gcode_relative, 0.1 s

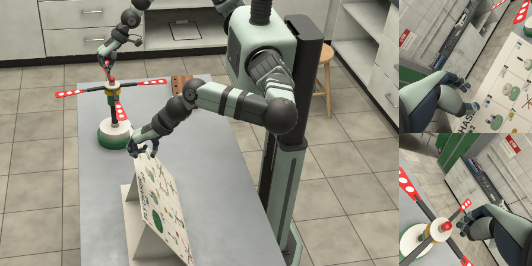R 537 -185 304, 0 3 -100, 98 22 1, 0, tips 13 44 100, 21 42 105, 4 33 100, -8 36 47. L 470 320 320, 1 0 -100, -97 26 -1, 34, tips 12 -16 105, 20 -62 106, 5 -63 105, -8 -33 56. Base. Camera 588 1469 1292, -19 -77 -61, -98 21 4

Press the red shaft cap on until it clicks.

T1 G91 G1 X0.2 Y0.2 Z0.7
T1 M100 (thumb) -1.0 -5.1 1.1
T1 M100 (index) 0.9 2.7 1.1
T1 M100 (middle) 0.5 2.0 1.0
T2 G91 G1 X0.3 Y0.1 Z-0.2 A0.0 B0.0 C0.0 S34.4
